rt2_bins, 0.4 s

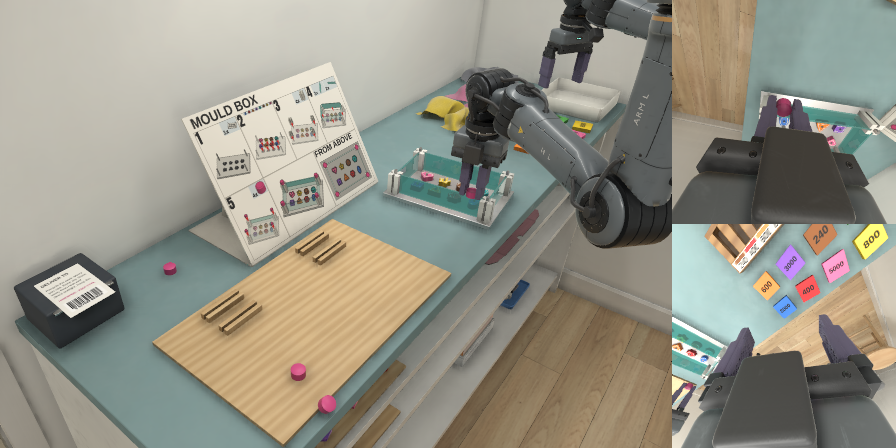R 619 -169 197, 0 0 -100, 0 -100 0, 94. L 377 236 99, 0 1 -100, 82 58 0, 22. Base. Camera -388 844 655, 76 -31 -57, -37 -93 1

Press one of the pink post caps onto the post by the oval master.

0 128 128 128 128 128 128 0 130 96 123 128 128 129 255 128 128 128
